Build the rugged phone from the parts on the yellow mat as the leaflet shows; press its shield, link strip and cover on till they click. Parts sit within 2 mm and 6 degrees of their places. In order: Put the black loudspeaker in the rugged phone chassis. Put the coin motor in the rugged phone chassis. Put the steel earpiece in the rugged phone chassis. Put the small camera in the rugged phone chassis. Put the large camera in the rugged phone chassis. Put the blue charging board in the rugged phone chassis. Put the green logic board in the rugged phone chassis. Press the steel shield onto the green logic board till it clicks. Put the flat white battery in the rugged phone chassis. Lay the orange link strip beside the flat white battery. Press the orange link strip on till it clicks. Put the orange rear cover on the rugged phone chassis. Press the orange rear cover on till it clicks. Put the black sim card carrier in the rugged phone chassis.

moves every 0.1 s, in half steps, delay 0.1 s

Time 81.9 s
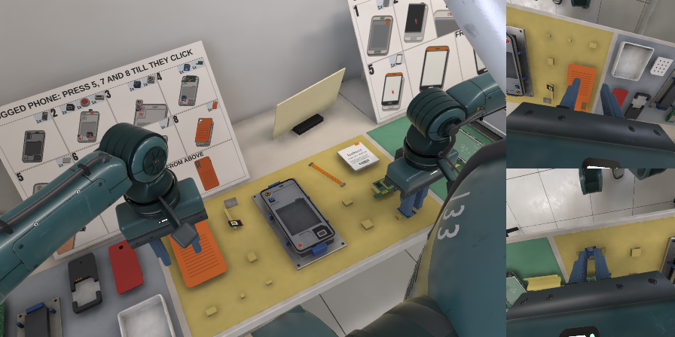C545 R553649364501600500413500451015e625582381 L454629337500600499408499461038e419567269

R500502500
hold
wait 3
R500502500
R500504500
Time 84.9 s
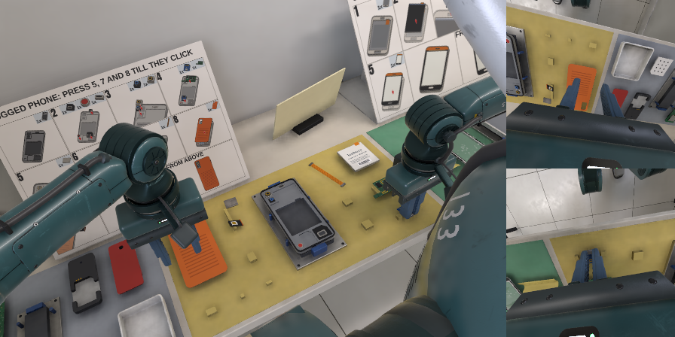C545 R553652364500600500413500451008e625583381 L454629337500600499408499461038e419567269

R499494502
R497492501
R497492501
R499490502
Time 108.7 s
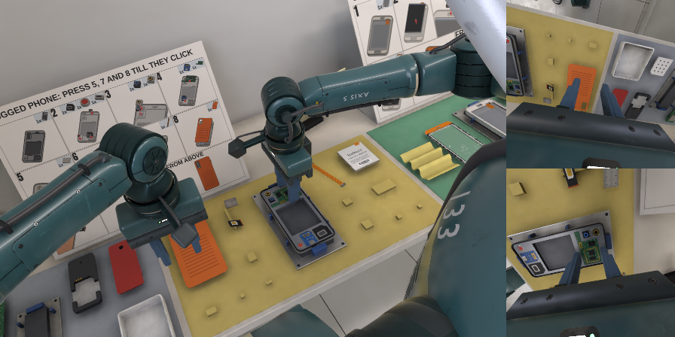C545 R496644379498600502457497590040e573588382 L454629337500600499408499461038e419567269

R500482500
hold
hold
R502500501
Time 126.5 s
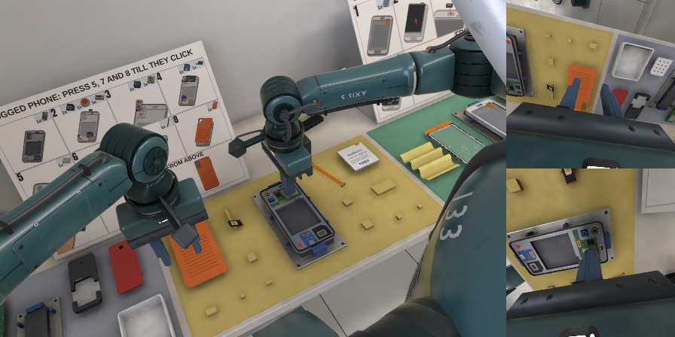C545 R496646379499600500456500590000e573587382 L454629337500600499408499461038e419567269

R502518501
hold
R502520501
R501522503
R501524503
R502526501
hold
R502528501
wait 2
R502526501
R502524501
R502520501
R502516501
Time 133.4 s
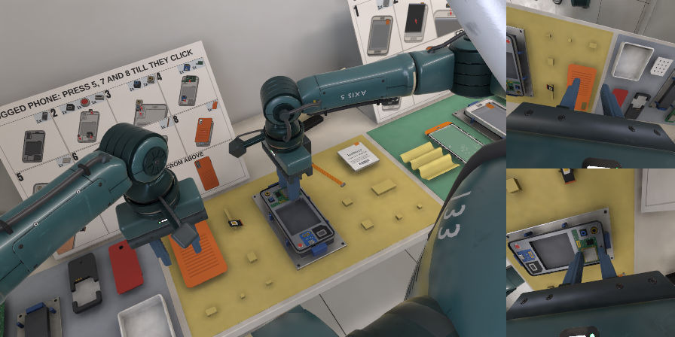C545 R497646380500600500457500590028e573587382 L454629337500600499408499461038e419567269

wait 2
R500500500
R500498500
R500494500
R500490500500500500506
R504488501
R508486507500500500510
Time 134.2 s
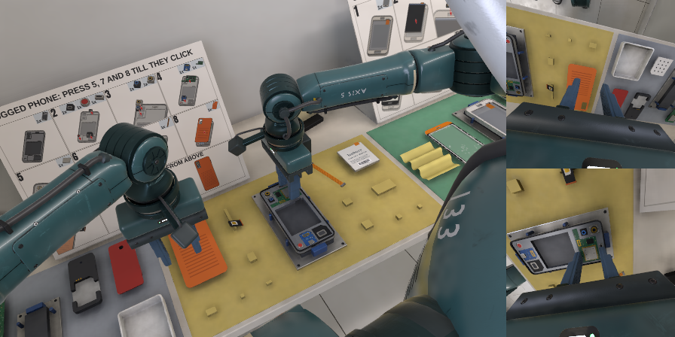C545 R497644380500600499457500590034e573586382 L454629337500600499408499461038e419567269

R524486517
R538488525500498500509
R554494533
R563498536500500500508
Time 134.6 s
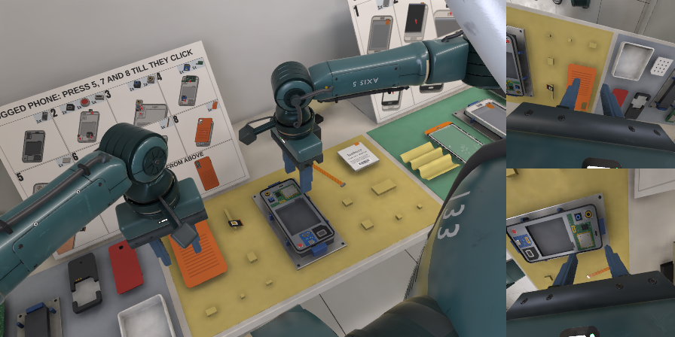C545 R505642385500600500456500590051e581585384 L454629337500600499408499461038e419567269

R567500538
R567498538498500499508
R566498541
R565500543500500500509
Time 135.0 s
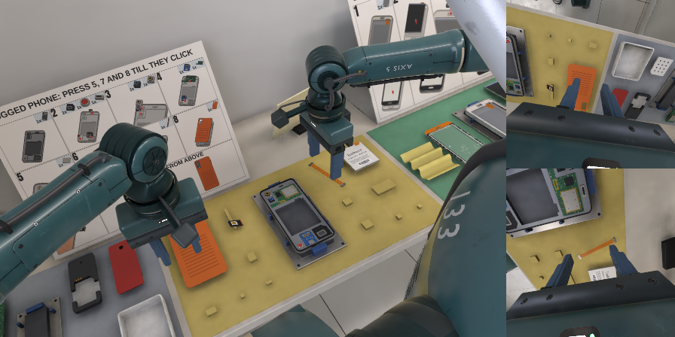C545 R517641392500600499457501590067e592584386 L454629337500600499408499461038e419567269

R565504543
R562506540501500498504
R550508531
R537512520
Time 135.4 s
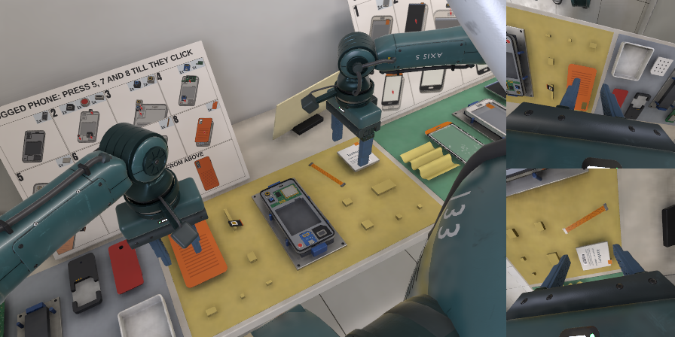C545 R531642401500600499457500590080e604583386 L454629337500600499408499461038e419567269

R521518512
R509522505
R501522503
R500520500
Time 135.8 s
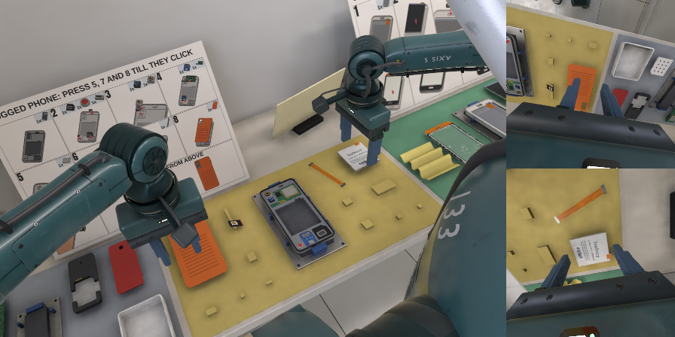C545 R535646404500600499457501590080e608584385 L454629337500600499408499461038e419567269

R500514500
R500508500
R500506500
R498506499
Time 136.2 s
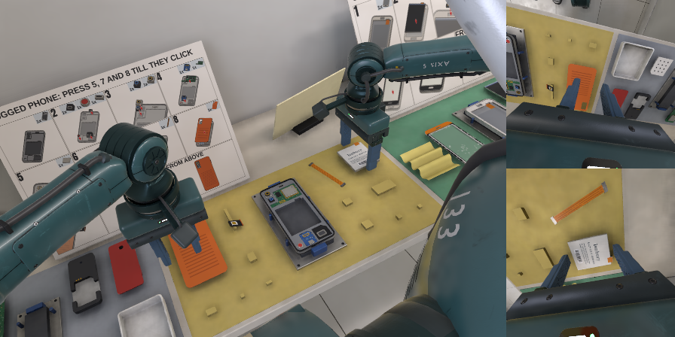C545 R535649404500600499457501590080e608585385 L454629337500600499408499461038e419567269

hold
hold
hold
R500500500500500500497
R500500500500500500496
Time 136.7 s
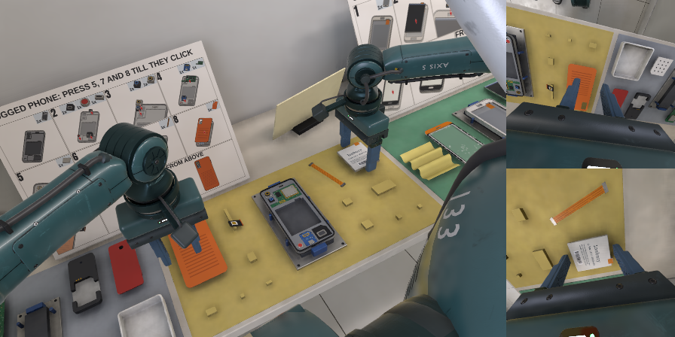C545 R535650404500600500457501590078e608586385 L454629337500600499408499461038e419567269

hold
R500500500500500500497
hold
R500500500500500500497
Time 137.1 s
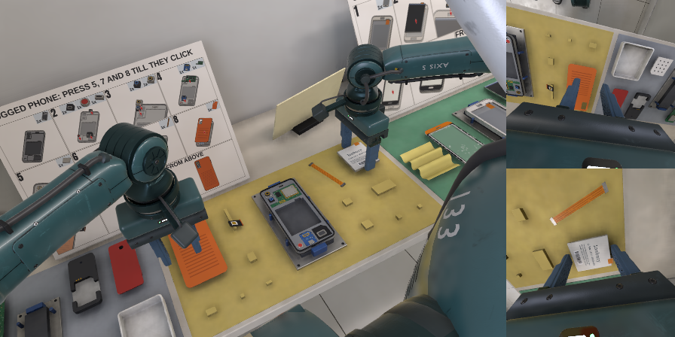C545 R535650404500600500457501590073e608586385 L454629337500600499408499461038e419567269

hold
R500500500500500500497
hold
R500500500500500500497
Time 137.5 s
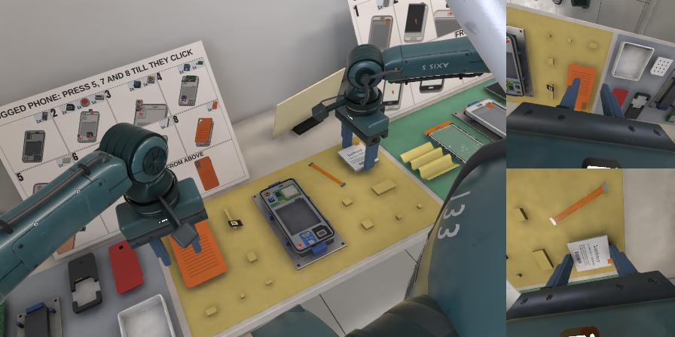C545 R535650404500600500457501590068e608586385 L454629337500600499408499461038e419567269

hold
hold
R500500500500500500496
R500500500500500500508
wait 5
R500498500
R500496500
R500492500
R501488498
R499484497
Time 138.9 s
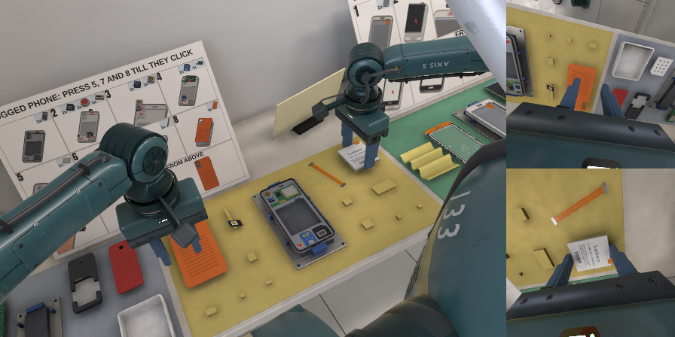C545 R535648403500600500457501590068e608585385 L454629337500600499408499461038e419567269

R496476494
R493470491
R485472482
R477476475
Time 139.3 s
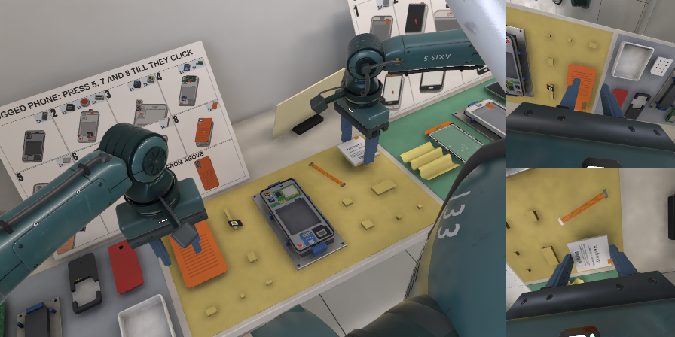C545 R533643401500600500457500590068e607583386 L454629337500600499408499461038e419567269

R466484466
R458492459499500502500
R455496456
R457498454
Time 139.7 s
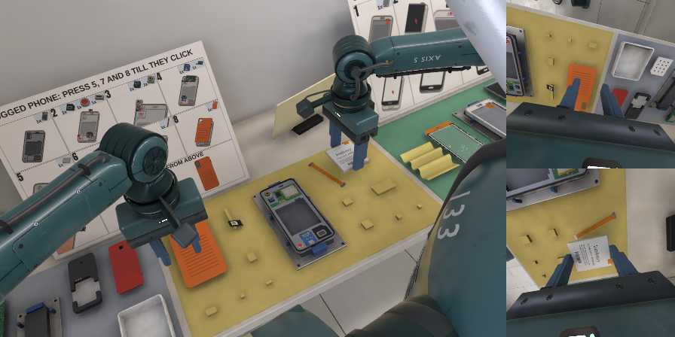C545 R525640393500600499457500590068e601583386 L454629337500600499408499461038e419567269

R456500452
R455502454501500503500
R456502452
R457502450
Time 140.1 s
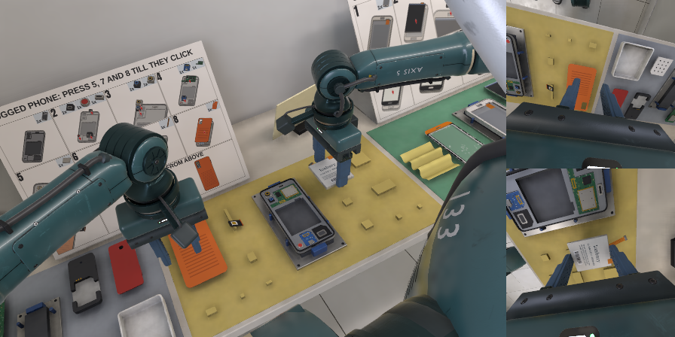C545 R515640382499600500457499590068e592585386 L454629337500600499408499461038e419567269

R456502452
R455502454499500502500
R455500454
R457500454
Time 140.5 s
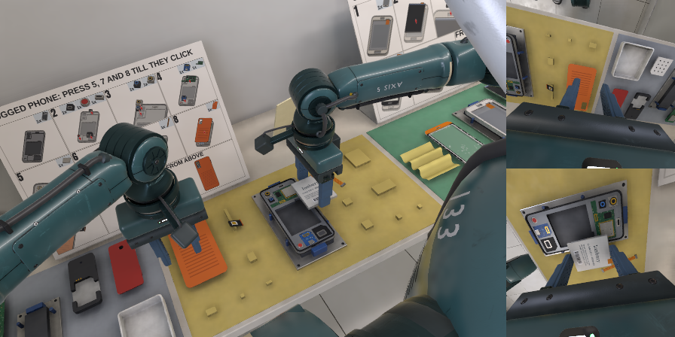C545 R507641373498600500457499590068e584586385 L454629337500600499408499461038e419567269

R461502460
R469506469
R482510480
R492510488
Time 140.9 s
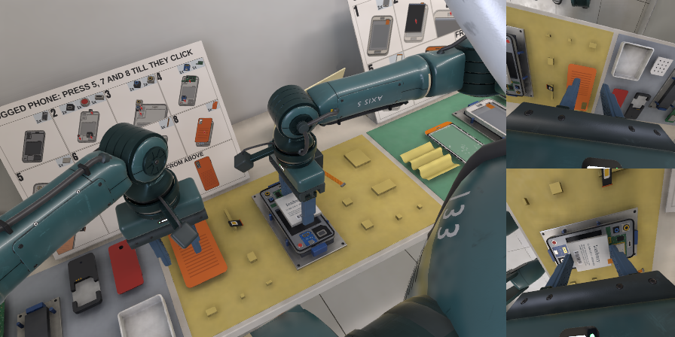C545 R499642365498600500457499590068e575587382 L454629337500600499408499461038e419567269

R498508495
R501506498
R501506498
hold
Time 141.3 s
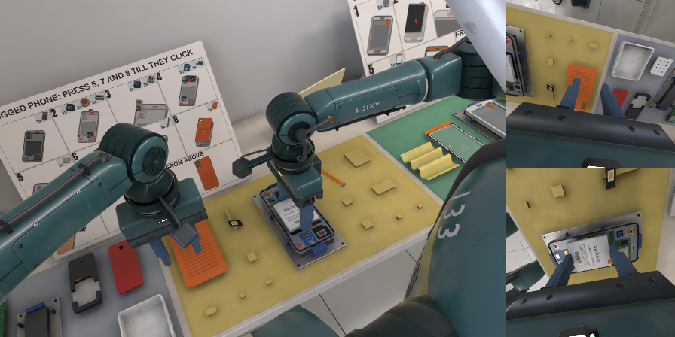C545 R499644364498600500457499590068e574588382 L454629337500600499408499461038e419567269

hold
R500500500
R500502500
hold
R500500500
hold
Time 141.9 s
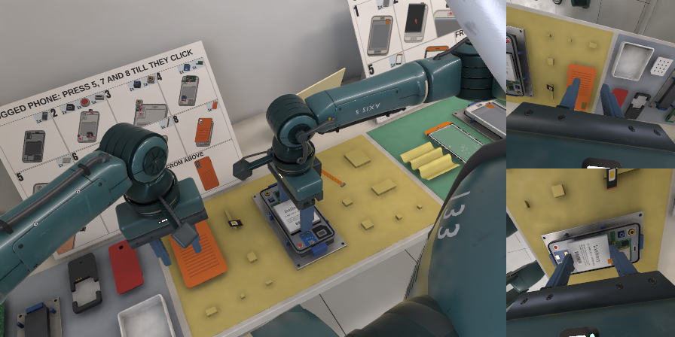C545 R499644364498600500457499590068e574589382 L454629337500600499408499461038e419567269

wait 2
R500500500
R500502500502500501500
hold
R500502500
R500504500
hold
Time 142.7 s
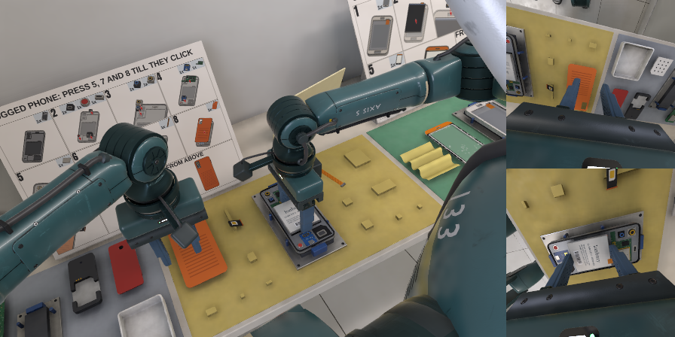C545 R499645364497600500457498590068e574589382 L454629337500600499408499461038e419567269

hold
R502502501
hold
R502502501
R503502499
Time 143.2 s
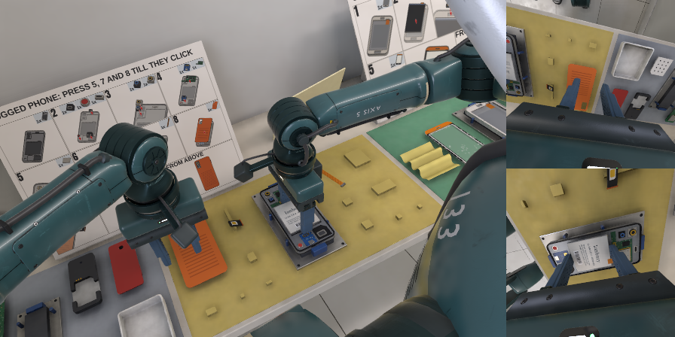C545 R499645364497600500457498590068e574589382 L454629337500600499408499461038e419567269

hold
R503504499
R502502501
R502500501
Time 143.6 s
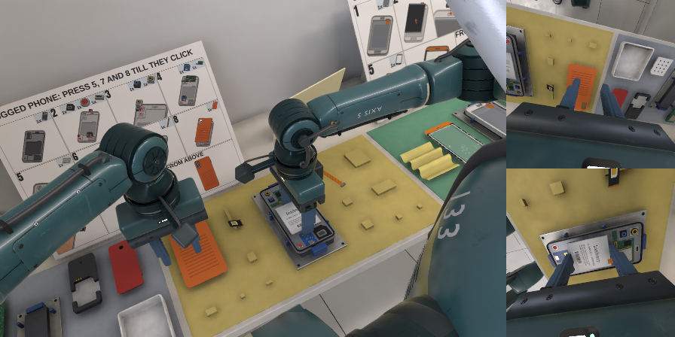C545 R499646364498600500457499590068e575589382 L454629337500600499408499461038e419567269

hold
R502500501
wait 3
R503500499
hold
R502500501499500497500
hold
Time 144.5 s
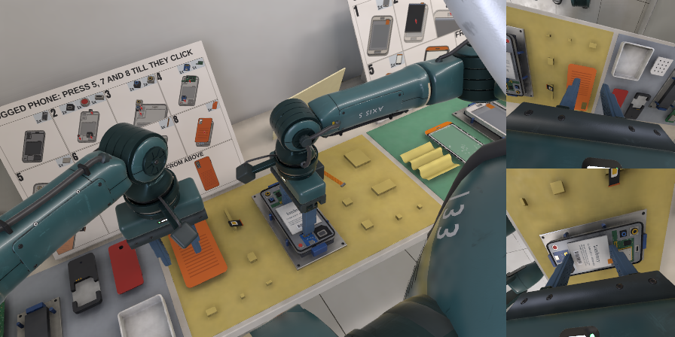C545 R499646364497600500457498590068e575590382 L454629337500600499408499461038e419567269

R502500501499500497500
hold
hold
R502500501501500498514
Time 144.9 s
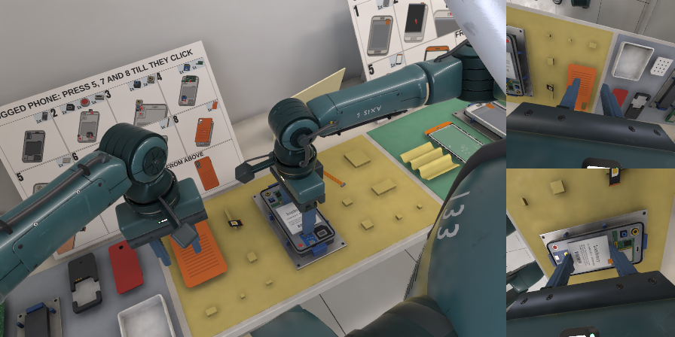C545 R499646364498600499457500590068e575590382 L454629337500600499408499461038e419567269

R502500501501500498505
R500500500
hold
hold
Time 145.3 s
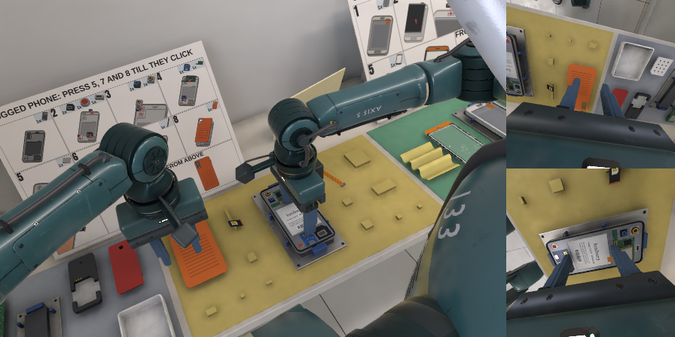C545 R500646364499600500457500590073e574589381 L454629337500600499408499461038e419567269

hold
R500484500
R500468500
R500460500
R502464501
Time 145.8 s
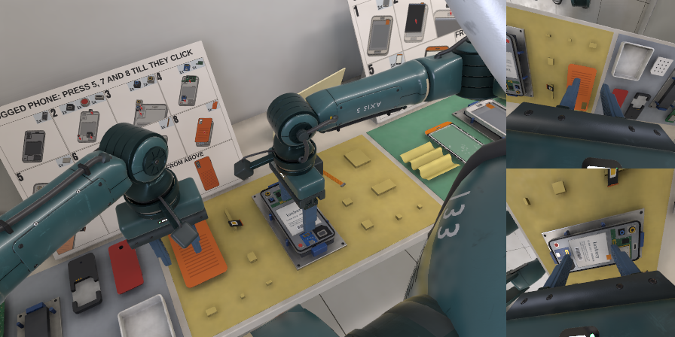C545 R500642364499600500457500590073e574588382 L454629337500600499408499461038e419567269

R499478502
R500492500
hold
hold
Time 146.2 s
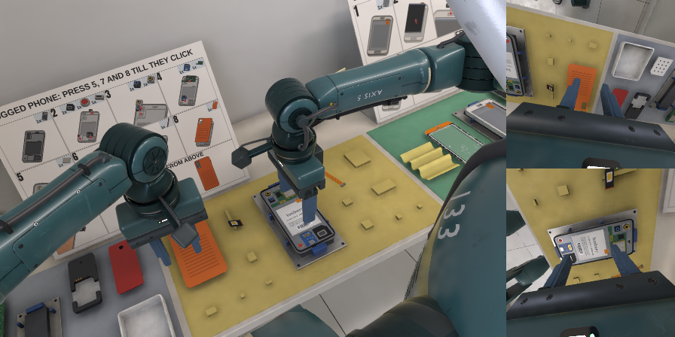C545 R500637364499600500457500590073e574585383 L454629337500600499408499461038e419567269

R501500503500496500500
R502500505500492500497
R503502510500488500500
R504502512500486500500
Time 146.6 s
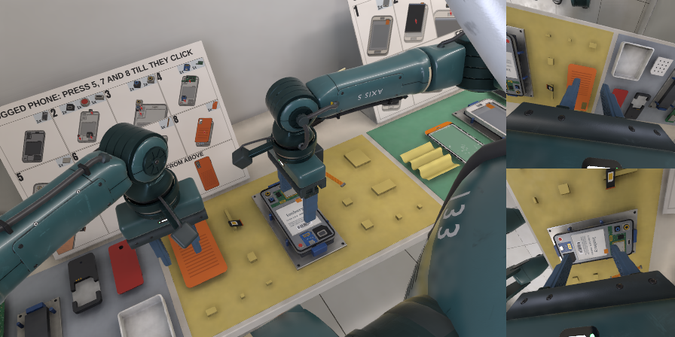C545 R500637365499600500453500588070e575585383 L454629337500600499408499461038e419567269

R504502512500482500500
R506500513500478500497
R508500514500476500500
R510500514500474500497
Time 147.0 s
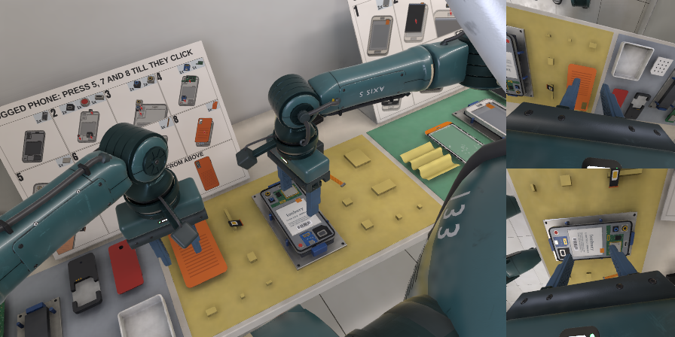C545 R501638367499600500440500580067e577584384 L454629337500600499408499461038e419567269

R509502516500470500500
R510502519500468500497
R512500519500466500500
R512500519500466500497
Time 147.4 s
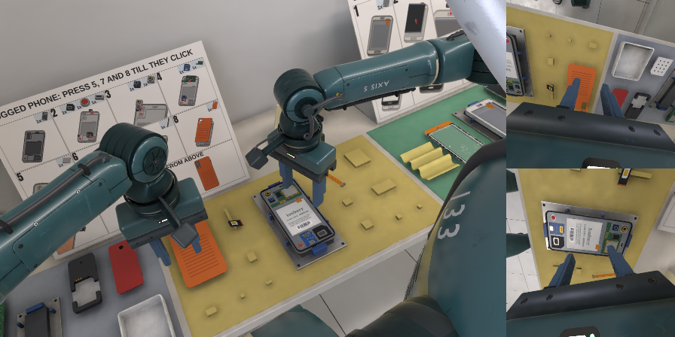C545 R503638371499600499424500565061e579583384 L454629337500600499408499461038e419567269

R511502521501466498500
R511502521501464498497
R512502519500464500500
R512502519500466500497
